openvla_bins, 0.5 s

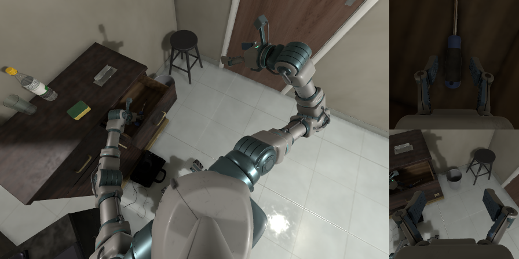R 141 -288 551, -56 -45 70, 77 -60 22, 96. L -373 -86 962, 8 -8 99, 98 17 -6, 56. Base. Head -41 69. Camera 1544, 0 -36 -93

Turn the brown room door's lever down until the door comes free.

128 128 128 128 128 128 255 126 106 41 130 128 120 149 128 128 128 128 128
